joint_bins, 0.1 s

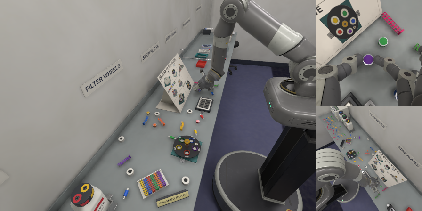R joints 11 50 -19 125 19 -31 119, 510 -336 36, 37 -49 -79, -79 -61 1, 21, tips 0 -25 175, 30 106 171, 0 19 178, -30 107 170. Torso joints 844. Camera 431 757 744, 30 -72 -62, -95 -31 -9

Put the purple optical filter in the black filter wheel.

127 127 128 128 128 129 128 9 128 128 128 128 128 128 128 128 128 128 128 128 128
